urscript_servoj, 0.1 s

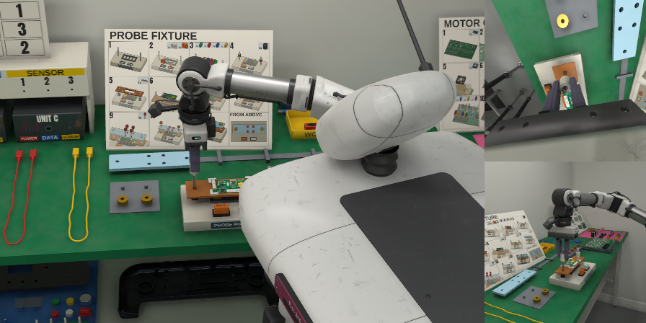R joints 41 110 -83 99 -69 94 -15, 726 100 128, 0 0 -100, 97 -26 0, 19. Torso joints 506. Camera -642 568 1205, 74 -32 -60, -37 -93 3
servoj([0.7140, 1.9270, -1.4460, 1.7224, -1.1976, 1.6321, -0.2667])
rq_move(211)
set_torso([0.506])

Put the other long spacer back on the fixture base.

servoj([0.7141, 1.9236, -1.4502, 1.7260, -1.2013, 1.6281, -0.2651])
rq_move(222)
